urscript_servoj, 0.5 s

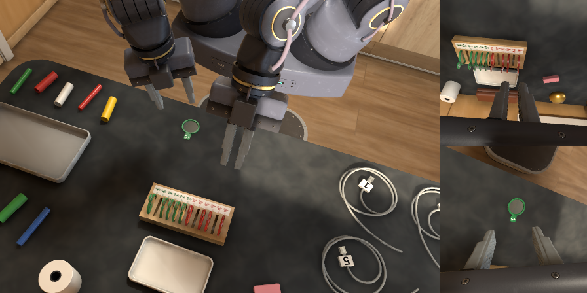R joints 6 26 26 108 -21 57 6, 405 -103 110, -6 21 -98, -43 88 21, 50. L joints -50 32 -26 104 -34 33 53, 512 42 148, 50 1 -86, -3 100 -1, 12. Torso joints 469. Camera 815 85 659, -52 -11 -84, -32 94 7
servoj([0.1006, 0.4468, 0.4494, 1.8831, -0.3664, 0.9886, 0.1030]) # right
rq_move(139) # right
servoj([-0.8758, 0.5590, -0.4504, 1.8185, -0.6002, 0.5700, 0.9319]) # left
rq_move(227) # left
set_torso([0.469])

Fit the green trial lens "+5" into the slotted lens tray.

servoj([-0.2132, 0.5591, 0.2543, 1.9978, -0.6135, 0.8593, 0.8054]) # right
servoj([-0.8672, 0.3990, -0.4996, 1.9607, -0.6542, 0.5555, 0.8898]) # left
